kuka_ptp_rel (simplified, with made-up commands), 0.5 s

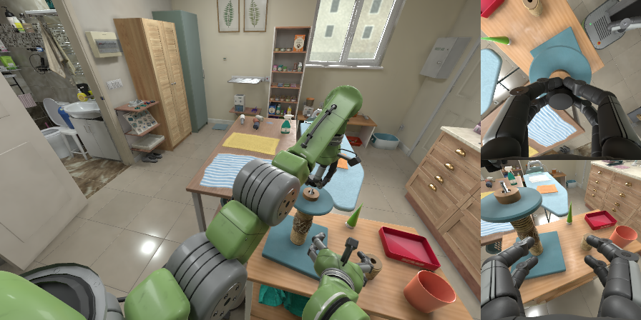R joints -36 -50 68 115 103 107 -89, 456 -138 273, 83 -24 -50, -28 -96 0, 80, tips 18 -48 146, 18 48 146, -18 48 146, -18 -48 146. L joints -26 76 33 6 65 -154 56, 624 -64 366, 0 0 -100, -82 57 0, 0, tips 19 11 143, 18 -6 141, -18 -25 147, -18 24 147. Torso joints 824. Camera 117 27 752, 79 27 -55, 33 -95 0

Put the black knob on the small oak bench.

R: PTP_REL {A1 -0.08, A2 0.03, A3 0.64, A4 -0.19, A5 -0.31, A6 0.54, A7 -0.57}
R: GRIP(80.7)
L: PTP_REL {A1 1.35, A2 -0.43, A3 0.09, A4 1.25, A5 2.64, A6 -2.96, A7 5.27}
L: GRIP(0.0)
SET_torso({t1 -3.0})
